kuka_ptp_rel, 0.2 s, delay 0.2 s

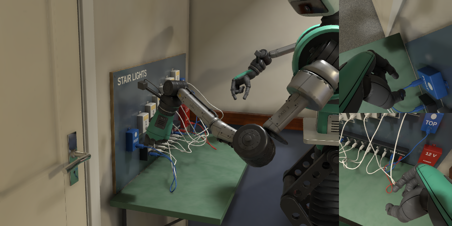R joints 58 114 -78 109 137 -42 -17, 338 -446 1048, -7 50 -87, 100 -1 -9, 14, tips 14 26 124, 15 67 126, 6 43 74, -10 40 66, -21 39 59. L joints 36 24 -31 98 31 -91 137, 565 113 991, 44 -66 -61, -8 -71 70, 13, tips 16 -28 124, 16 -67 125, 6 -44 66, -10 -41 58, -22 -40 53. Torso joints 356. Base. Camera 103 1349 1389, 29 -93 -23, -95 -30 1

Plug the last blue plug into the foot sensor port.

R: PTP_REL {A1 -0.02, A2 0.02, A3 0.04, A4 0.06, A5 -0.04, A6 0.03, A7 0.06}
R: GRIP(14.2)
L: PTP_REL {A1 -4.46, A2 7.26, A3 1.57, A4 8.42, A5 2.85, A6 2.87, A7 -9.20}
L: GRIP(14.5)
L: SET_middle({middle_x 0.0, middle_y -0.1, middle_z 1.4})
L: SET_ring({ring_x 0.0, ring_y 2.2, ring_z 2.8})
L: SET_little({little_x 0.5, little_y 0.9, little_z 1.9})
